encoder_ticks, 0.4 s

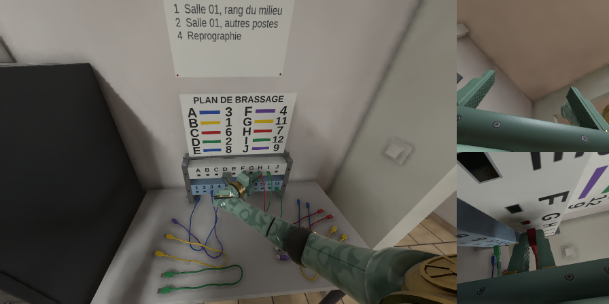R joints 37 15 -38 68 -15 -126 47, 549 -389 1010, 27 -96 0, -1 0 100, 12. L joints -19 14 24 133 -143 -80 -82, 219 348 1302, 0 -14 99, -90 -44 -6, 110. Torso joints 408. Base. Head -25 32. Camera 125 -38 1467, 77 -36 -53, -42 -91 0
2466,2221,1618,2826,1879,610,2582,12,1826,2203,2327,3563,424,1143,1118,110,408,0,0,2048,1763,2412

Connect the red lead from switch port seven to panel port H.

2466,2220,1618,2827,1879,609,2581,27,1826,2203,2326,3564,423,1143,1118,110,408,0,0,2048,1764,2412
